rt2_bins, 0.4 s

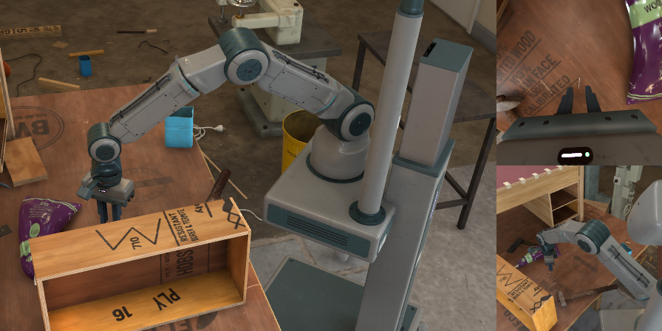R 454 461 53, 0 0 -100, 99 16 0, 22. Camera -342 1425 1137, 34 -73 -59, -89 -46 6

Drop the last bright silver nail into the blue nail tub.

0 128 128 116 128 129 128 203
